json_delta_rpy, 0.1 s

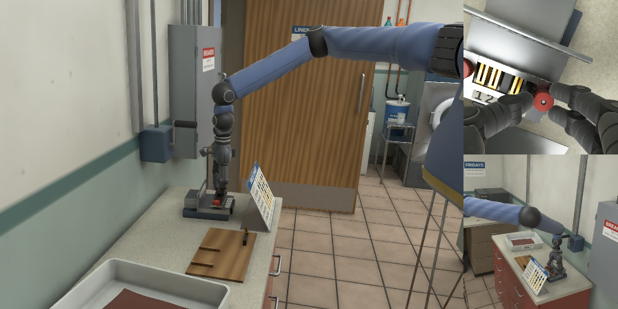R 683 -609 86, 0 0 -100, 17 -98 0, 17, tips 0 -20 177, 15 20 178, -15 20 178. Camera 676 745 650, -2 -95 -30, -100 1 3

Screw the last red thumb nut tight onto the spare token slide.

{"arm": {"position": {"x": 0.5, "y": -0.7, "z": -0.1}, "rotation": {"roll": 0.1, "pitch": 0.1, "yaw": -9.7}, "grip": 0.08, "thumb": {"thumb_x": 0.0, "thumb_y": -1.8, "thumb_z": 0.1}, "index": {"index_x": 0.0, "index_y": -1.4, "index_z": 0.0}, "middle": {"middle_x": 0.0, "middle_y": 2.5, "middle_z": 0.1}}}
